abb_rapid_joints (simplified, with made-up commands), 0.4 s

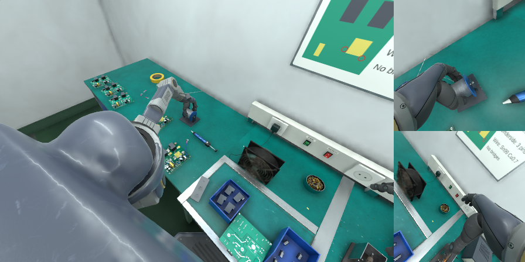R joints 75 93 -88 122 72 -47 30, 459 -193 273, 15 7 -99, 89 42 17, 96, tips 15 -22 117, 21 116 118, 4 116 120, -13 117 116, -27 111 98. L joints 60 59 -43 34 61 -64 -38, 534 570 53, -10 -14 -98, -99 -6 11, 42, tips 15 -16 124, 24 -73 125, 6 -73 125, -10 -43 56, -22 -42 51. Torso joints 575. Base. Head 46 49. Camera 89 57 683, 45 46 -76, 71 -70 0
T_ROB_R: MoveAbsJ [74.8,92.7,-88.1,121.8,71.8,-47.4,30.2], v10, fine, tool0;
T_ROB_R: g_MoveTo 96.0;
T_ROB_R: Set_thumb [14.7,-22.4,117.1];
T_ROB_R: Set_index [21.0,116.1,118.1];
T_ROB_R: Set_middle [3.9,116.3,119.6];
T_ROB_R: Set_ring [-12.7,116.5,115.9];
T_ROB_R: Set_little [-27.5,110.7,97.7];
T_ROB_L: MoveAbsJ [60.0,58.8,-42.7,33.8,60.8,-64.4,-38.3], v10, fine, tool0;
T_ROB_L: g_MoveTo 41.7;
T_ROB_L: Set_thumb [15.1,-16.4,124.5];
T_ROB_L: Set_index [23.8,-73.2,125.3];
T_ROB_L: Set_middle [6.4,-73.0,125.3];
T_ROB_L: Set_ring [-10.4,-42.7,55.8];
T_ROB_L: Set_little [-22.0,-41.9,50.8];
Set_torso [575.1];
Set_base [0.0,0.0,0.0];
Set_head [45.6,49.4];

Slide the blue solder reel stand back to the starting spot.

T_ROB_R: MoveAbsJ [74.7,92.7,-88.2,121.7,71.7,-47.3,30.2], v10, fine, tool0;
T_ROB_R: Set_thumb [14.7,-22.8,116.7];
T_ROB_R: Set_index [21.1,116.0,118.2];
T_ROB_R: Set_middle [4.0,116.7,119.9];
T_ROB_R: Set_ring [-12.7,116.5,115.8];
T_ROB_R: Set_little [-28.1,113.6,95.2];
T_ROB_L: MoveAbsJ [60.0,58.8,-42.8,33.8,60.7,-64.5,-38.1], v10, fine, tool0;
T_ROB_L: g_MoveTo 48.7;
T_ROB_L: Set_thumb [14.8,-12.2,124.5];
T_ROB_L: Set_index [23.6,-77.3,125.5];
T_ROB_L: Set_middle [6.4,-77.2,125.5];
T_ROB_L: Set_ring [-10.2,-42.5,55.9];
T_ROB_L: Set_little [-21.6,-41.8,50.7];
Set_base [-0.1,0.0,0.0];
